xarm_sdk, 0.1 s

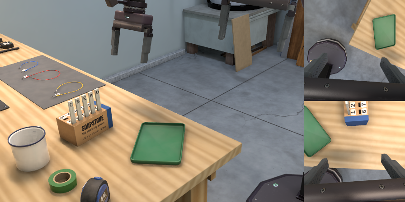R 455 -489 179, 29 0 -96, -2 -100 0, 110. L 487 -101 296, 5 -12 -99, 24 -96 13, 110. Camera 1150 195 526, -67 -58 -46, -63 77 -6
right.set_servo_cartesian([455.3, -488.8, 179.3, -180.0, -17.0, -0.9])
right.set_gripper_position(850)
left.set_servo_cartesian([487.4, -101.3, 296.1, 172.7, -0.8, 14.4])
left.set_gripper_position(850)

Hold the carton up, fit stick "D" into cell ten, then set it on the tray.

right.set_servo_cartesian([483.0, -493.5, 149.1, -180.1, -27.2, -1.4])
left.set_servo_cartesian([475.9, -128.5, 278.2, 168.7, -0.4, 21.9])
